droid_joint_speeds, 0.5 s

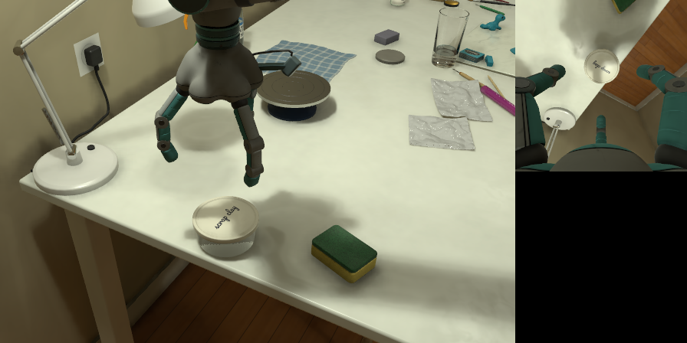R joints -16 52 5 43 0 79 -77, 750 138 187, 1 0 -100, -5 100 0, 140, tips 0 -80 179, 69 40 179, -69 40 179. Camera 364 723 660, 39 -70 -59, -87 -48 0

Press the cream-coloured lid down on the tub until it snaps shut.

[0.00, 0.00, 0.00, 0.00, 0.00, 0.01, 0.00, 0.24, 0.000, 0.000, 0.000, 0.000, 0.000, 0.000, 0.000, 0.000, 0.000]
